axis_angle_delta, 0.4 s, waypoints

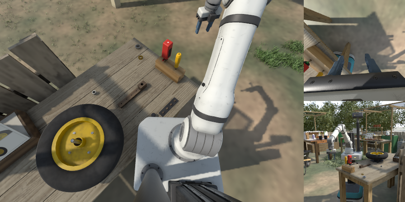R 677 -116 207, 0 -1 -100, 28 -96 1, 56. Base. Head 2 66. Camera -17 152 736, 41 1 -91, 3 -100 0

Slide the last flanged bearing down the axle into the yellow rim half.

position: 2.2 13.8 -4.4; rotation: 0.71 0.04 0.71 0.7
base: 0.0 0.0 0.0
